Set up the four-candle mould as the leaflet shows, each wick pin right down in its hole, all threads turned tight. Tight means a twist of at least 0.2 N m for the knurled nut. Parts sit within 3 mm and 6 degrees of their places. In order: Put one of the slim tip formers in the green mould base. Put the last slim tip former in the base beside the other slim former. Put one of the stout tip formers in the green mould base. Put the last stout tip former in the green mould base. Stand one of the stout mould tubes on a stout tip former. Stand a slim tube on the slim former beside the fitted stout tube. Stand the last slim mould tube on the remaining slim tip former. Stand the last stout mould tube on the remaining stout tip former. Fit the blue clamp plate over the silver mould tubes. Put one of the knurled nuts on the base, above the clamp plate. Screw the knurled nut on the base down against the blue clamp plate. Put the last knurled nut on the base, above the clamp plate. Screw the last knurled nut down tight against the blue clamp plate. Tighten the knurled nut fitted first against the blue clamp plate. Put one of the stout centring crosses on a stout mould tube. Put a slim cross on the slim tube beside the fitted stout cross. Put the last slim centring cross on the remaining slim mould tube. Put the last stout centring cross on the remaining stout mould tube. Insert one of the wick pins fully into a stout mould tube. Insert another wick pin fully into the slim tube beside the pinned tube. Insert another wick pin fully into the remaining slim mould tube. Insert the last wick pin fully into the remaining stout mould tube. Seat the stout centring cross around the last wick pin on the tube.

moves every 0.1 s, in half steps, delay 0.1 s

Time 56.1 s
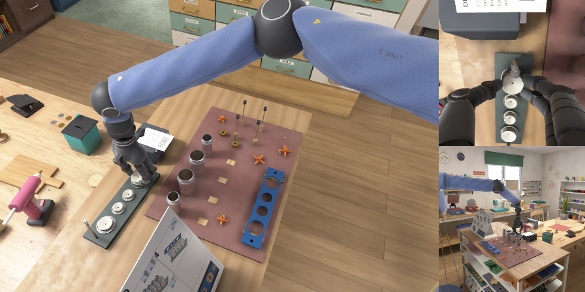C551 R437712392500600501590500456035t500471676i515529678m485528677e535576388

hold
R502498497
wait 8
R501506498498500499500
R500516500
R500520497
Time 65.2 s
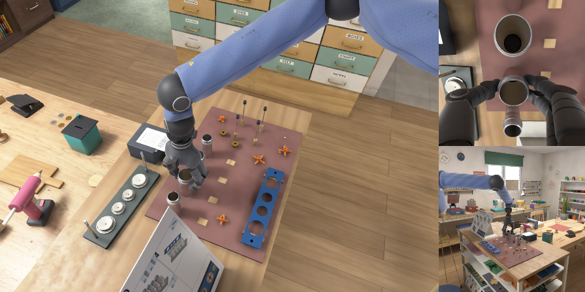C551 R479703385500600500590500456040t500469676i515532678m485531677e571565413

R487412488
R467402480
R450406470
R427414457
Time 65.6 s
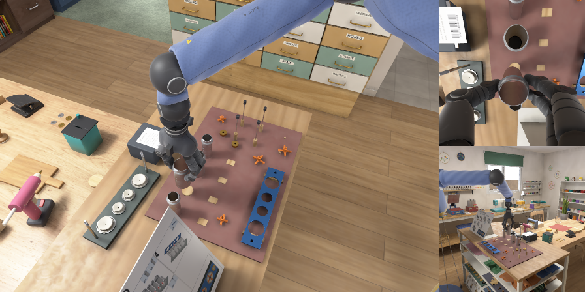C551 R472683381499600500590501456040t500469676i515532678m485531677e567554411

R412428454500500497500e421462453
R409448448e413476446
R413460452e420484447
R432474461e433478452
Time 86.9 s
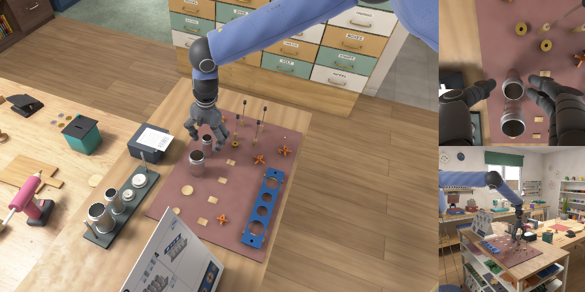C551 R495705424500600500590500457062t500457677i515542678m485541678e588562419

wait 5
R500496497
hold
hold
Rt500509500i500492500m500491500
Rt500512500i500488500m500488500
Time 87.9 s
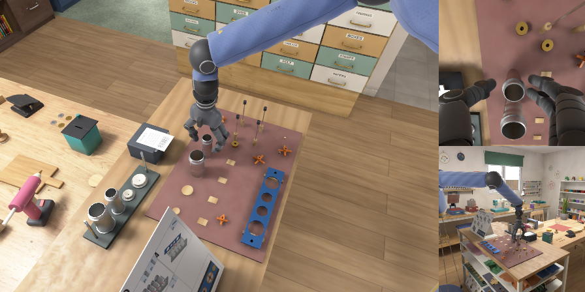C551 R495705424500600500590500457059t500459677i515540678m485540678e588562419

Rt500512500i500488500m500488500
Rt500512500i500488500m500487500
Rt500512500i500489500m500488500
Rt500503499i500499500m500498499
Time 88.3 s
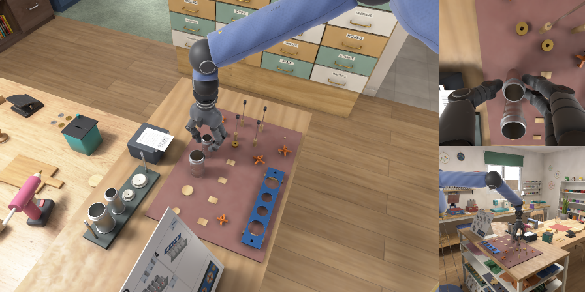C551 R495705424500600500590500457028t500474677i515526678m485524679e588562419

Rt500507497i500495498m500494497
Rt500514494i500490496m500489495
Rt500518493i500486495m500485495
hold
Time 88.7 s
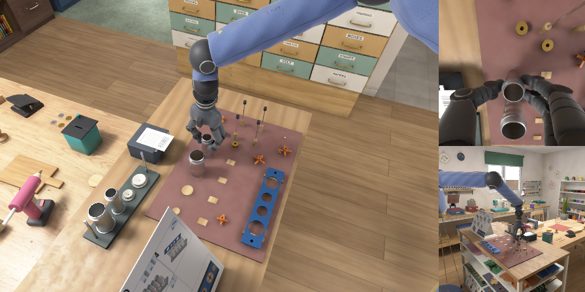C551 R495705424500600500590500457025t500476676i515525677m485524677e588562419

Rt500517494
Ri500487496
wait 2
R500478497
R500456497
R495426494
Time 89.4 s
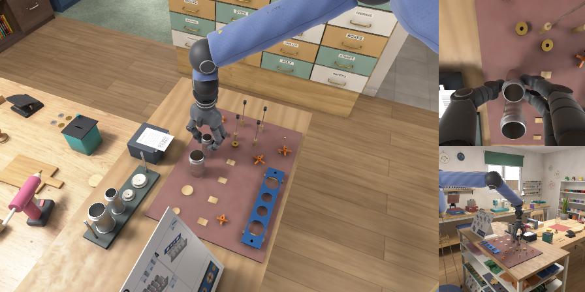C551 R494703424500600500590500457025t500476676i515524677m485524677e589560420

R490406487
R474392478
R458394466e468446486
R435406451
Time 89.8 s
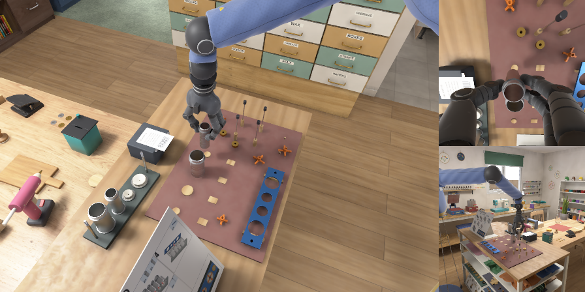C551 R491684421499600500590501457025t500476676i515524677m485524677e588548419

R417424440
R406450432
R400468427501500498500
R395484423e387502447
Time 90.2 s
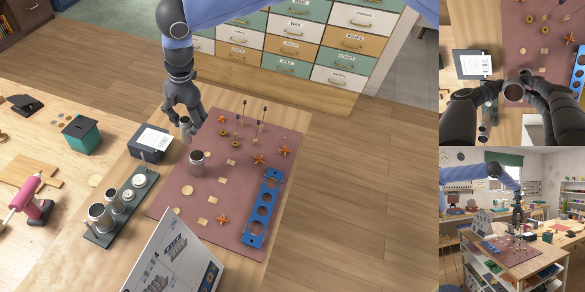C551 R473670408500600500590500457025t500476676i515524677m485524677e571544412

R395494423501500498500e391504442
R395500423
R395508420
R401524425
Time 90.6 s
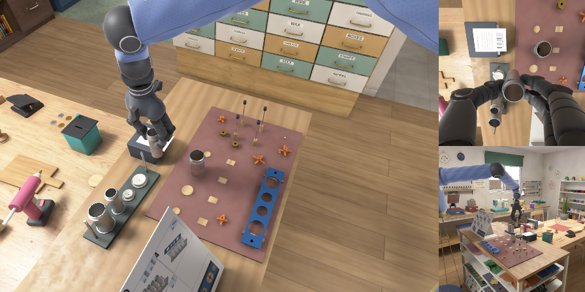C551 R451670393501600500590499457025t500476676i515524677m485524677e549545398

R409542431502500501500
R428556446
R447570460
R471576478
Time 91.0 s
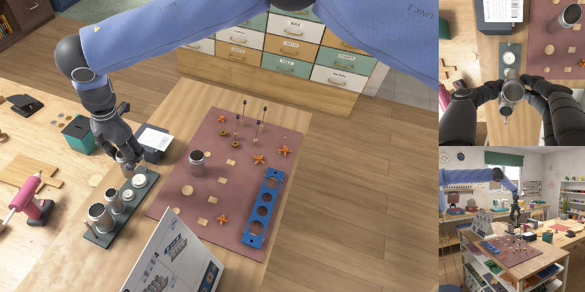C551 R433680380502600501590498456025t500476676i515524677m485524677e532556385

R490574490
R498554496
R501534498502500501500
R502516497
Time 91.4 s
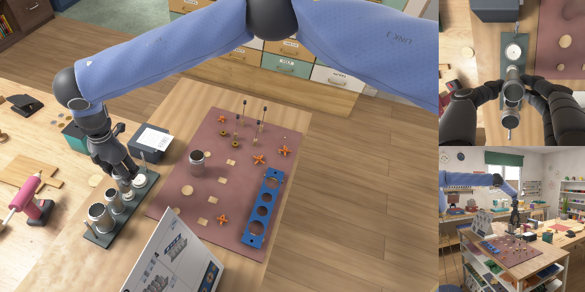C551 R430694378502600501590499456025t500476676i515524677m485524677e529564383

hold
R500498497502500501500
hold
hold
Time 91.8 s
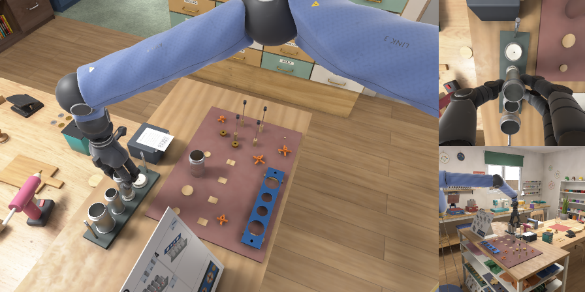C551 R430695378501600501590499457025t500476676i515524677m485524677e529565383

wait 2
R502496497
R502498497
R502498497
hold
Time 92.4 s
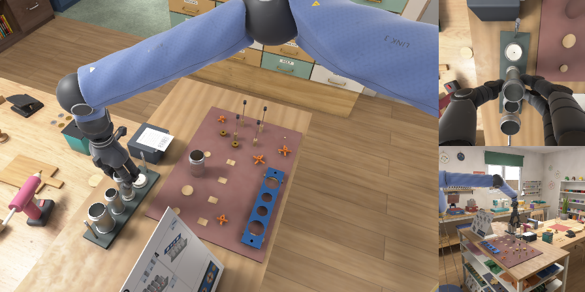C551 R430696378501600502590500457025t500476676i515524677m485524677e529565383

hold
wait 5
R501508498
R500520500
R500528500
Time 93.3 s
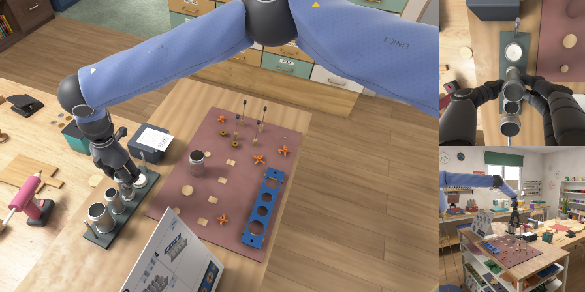C551 R430698378501600501590500457025t500476676i515524677m485524677e529567382

R501526498e485520486
R502522497
R500512497
R500506497
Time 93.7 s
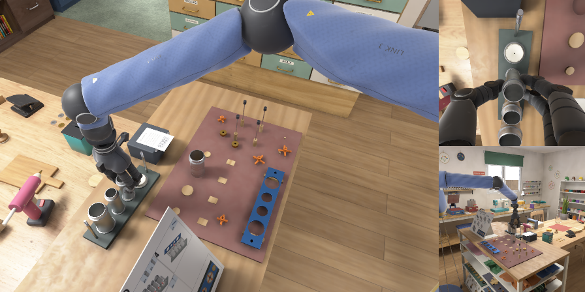C551 R430703378501600501590499457025t500476676i515524677m485524677e528569381

hold
R502498497
hold
Rt500513496i500489497m500489497
Rt500504499i500496499m500496499
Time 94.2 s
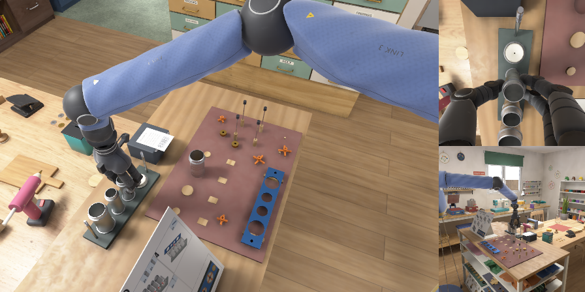C551 R430703378501600501590500456026t500476676i515525677m485524677e528569381

Rt500499500i500501500m500501500
Rt500498500i500502500m500502500
Rt500497500i500503500m500503500
Rt500496500i500504500m500504500
R500498497t500487500i500512500m500512500
Rt500487500i500512500m500513500
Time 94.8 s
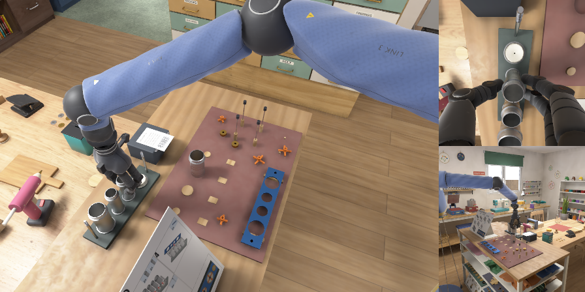C551 R430704378501600501590500457040t500468676i515531677m485530678e528569381

hold
Rt500496500
hold
hold
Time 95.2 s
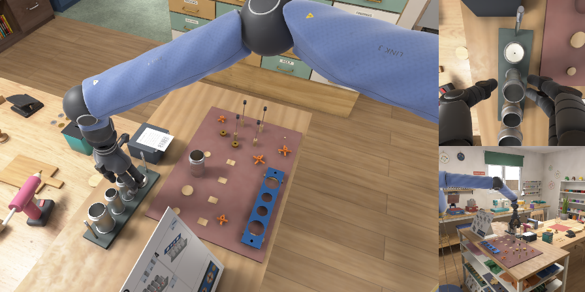C551 R430704378501600502590500457058t500459676i515540677m485540678e528569381

R502478497t500495500i500505500m500504500
R504454498t500491500i500508500m500508500
R510428503
R524416508
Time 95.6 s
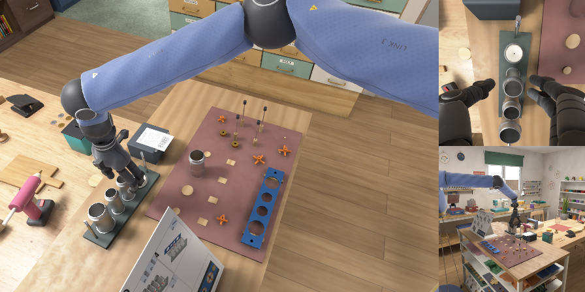C551 R431693379501600502590500457073t500451676i515547677m485547678e530564384

R552412521
R577418531498500499500
R599432542
R609450548e593462566
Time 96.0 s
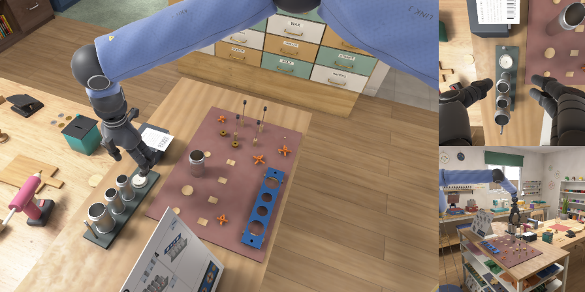C551 R446679386500600502590501457075t500450676i515547677m485548678e546551397

R617466551497500498500e600470563
R620474550e607478561
R618486549e611486556
R612494547497500500500e604496548
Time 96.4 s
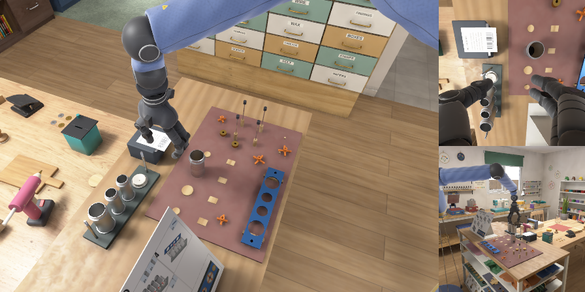C551 R470673397500600501590501457075t500450676i515547677m485548678e569545411

R593514540e581510536
R568532529
R541554516
R521562506
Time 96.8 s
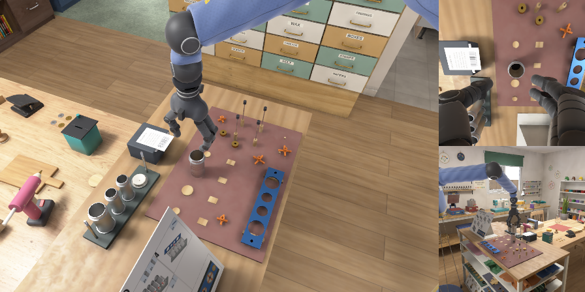C551 R486680404500600500590500457075t500450676i515547677m485548678e583548417

R507552500
R502530497
R501514496
R501502496
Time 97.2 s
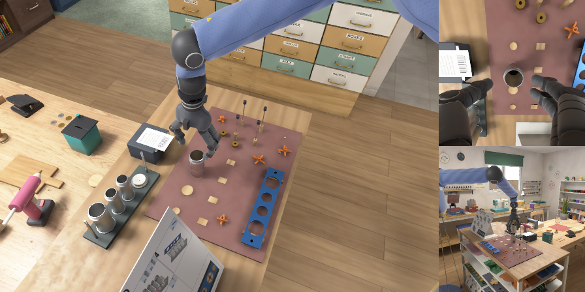C551 R487689405500600500590500457075t500450676i515547677m485548678e583553417

hold
R500498497
hold
hold
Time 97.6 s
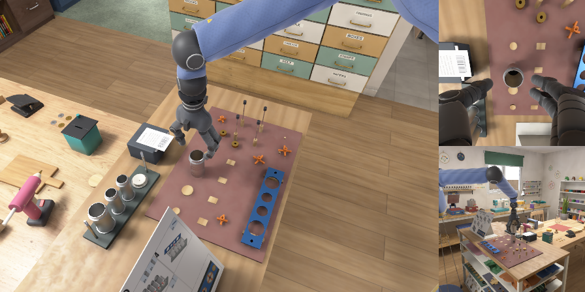C551 R487689405500600500590500457075t500450676i515547677m485548678e583554417

hold
hold
R504510495
R505528494
R504542495
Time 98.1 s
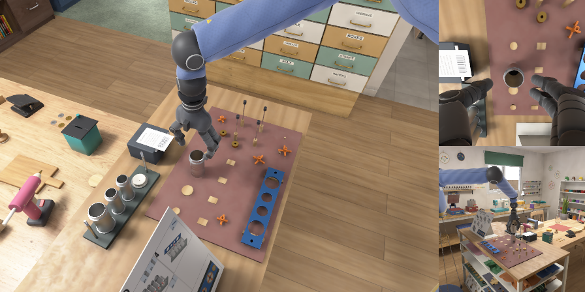C551 R487691404500600500590500457075t500450676i515547677m485548678e582555417

R501548496e485528496
R501548496
R501544496
R502532497
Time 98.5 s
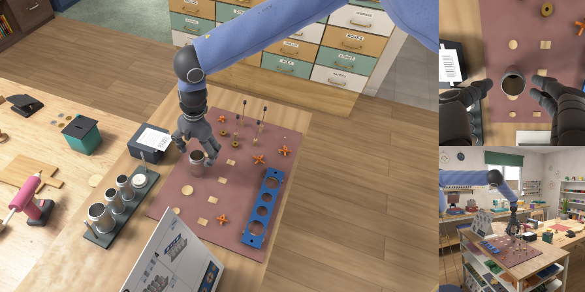C551 R487701404500600500590499457075t500450676i515547677m485548678e580561417

R500516497
R501508496
hold
hold
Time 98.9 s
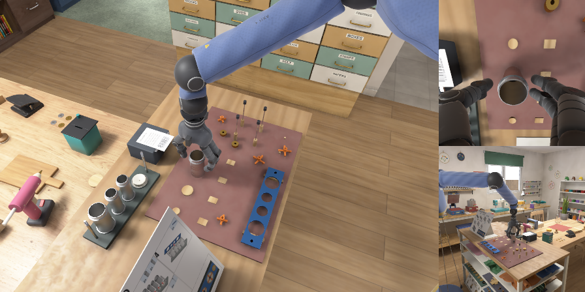C551 R487705404500600500590500457075t500450676i515547677m485548678e580563416

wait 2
Rt500504501i500496501m500496501
Rt500512501i500488501m500488501
Rt500512500m500488500
Rt500512500i500488500m500488500
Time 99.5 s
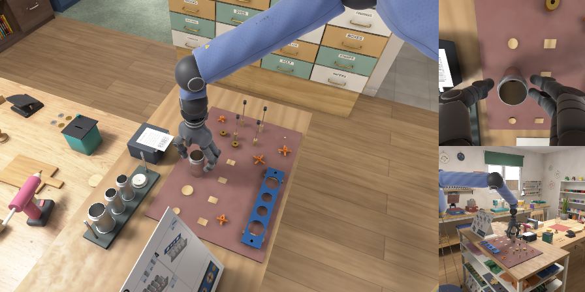C551 R487705404500600500590500457060t500458677i515540678m485541679e580563416

Rt500512500i500488500m500488500
Rt500506499i500496499m500496499
Rt500511497i500492498m500492498
Rt500518494i500486496m500487496
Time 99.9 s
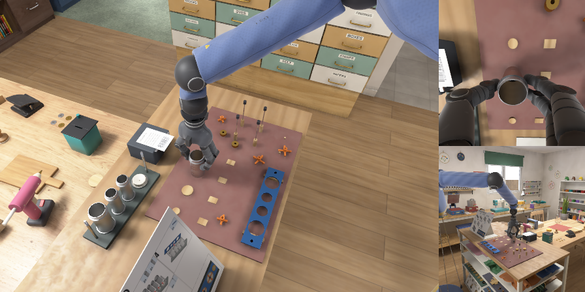C551 R487705404500600500590500457043t500467677i515532678m485532678e580563416

Rt500519494i500485496m500486496
Rt500520494i500483496m500484496
Rt500519494
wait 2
R500478497
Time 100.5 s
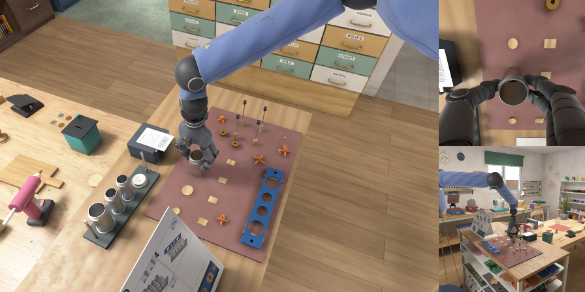C551 R487705404500600500590500457040t500469676i515531678m485531678e580563416

R500454497
R495424496
R492404494
R480384493e496440495
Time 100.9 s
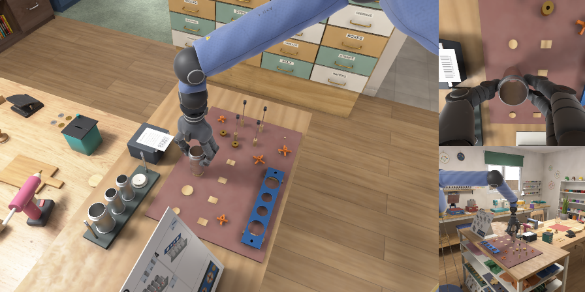C551 R486694404500600500590500457040t500469676i515531678m485531678e582555417

R466378489e478434486
R444380485500500497500e460436477
R429392481
R420416477
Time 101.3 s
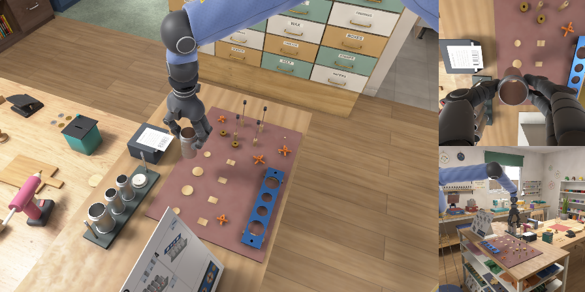C551 R478670402500600500590500457040t500469676i515531678m485531678e576542413

R418436479
R433458482
R448472486
R444480485
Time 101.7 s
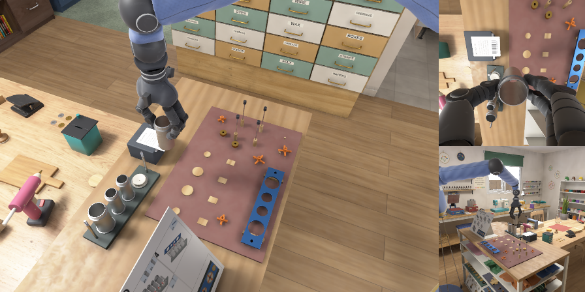C551 R462659398501600500590499457040t500469676i515531678m485531678e564538407

R427486480
R421504475
R422524477503500500500e416528449
R436554482e427540455
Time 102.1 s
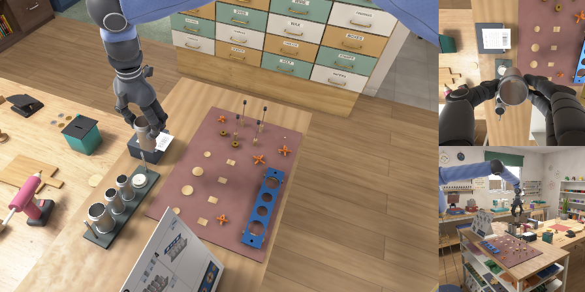C551 R447658395501600499590499457040t500469676i515531678m485531678e548540397

R451580485
R470606493
R485616496
R497606498
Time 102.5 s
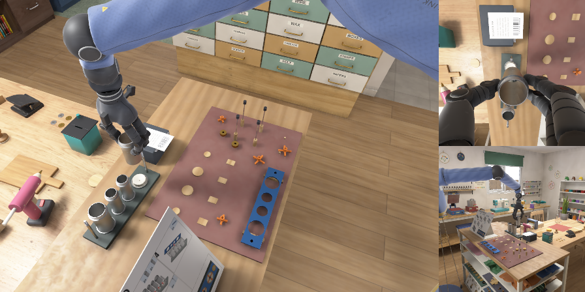C551 R438677392502600500590498457040t500469676i515531678m485531678e538554391

R501588496
R502558497
R502534497
R502514497
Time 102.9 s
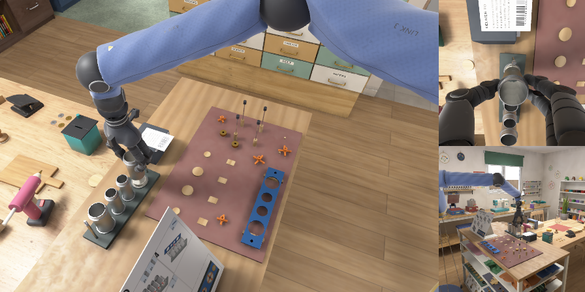C551 R437694392502600500590499457040t500469676i515531678m485531678e536563390

R502504497
hold
hold
hold
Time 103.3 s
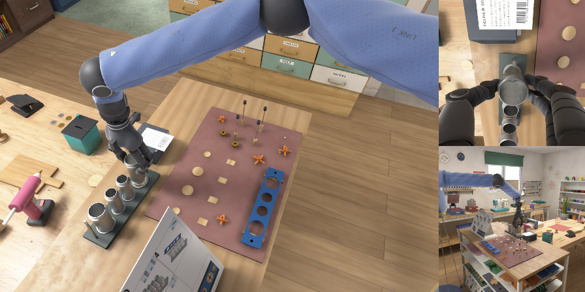C551 R437696392501600500590499457040t500469676i515531678m485531678e536564390

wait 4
R501508496
R501522496500500497500
R501528496
R500524497
